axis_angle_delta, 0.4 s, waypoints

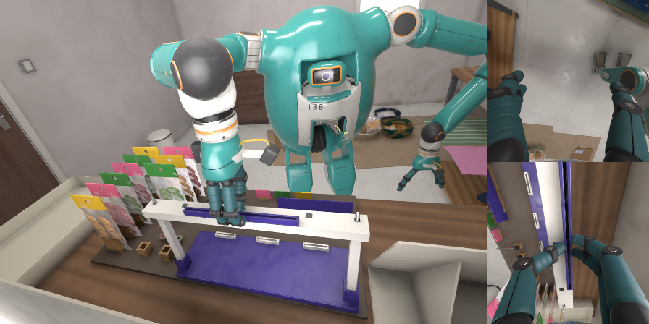R 598 -283 1014, 0 -1 -100, 96 -27 0, 8, tips 0 -12 145, 12 13 147, -12 13 147. L 116 364 588, 0 0 -100, -1 -100 0, 126, tips 0 75 145, 12 -74 147, -12 -74 147. Base. Camera 909 -218 1298, -85 -10 -52, -1 98 -18

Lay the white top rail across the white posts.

right position: 0.0 0.0 -0.1; rotation: -0.84 0.53 0.10 0.1; gripper: 1.5; thumb: 0.0 -0.3 0.0; index: 0.0 0.3 0.0; middle: 0.0 0.3 0.0
left position: 0.0 0.0 0.0
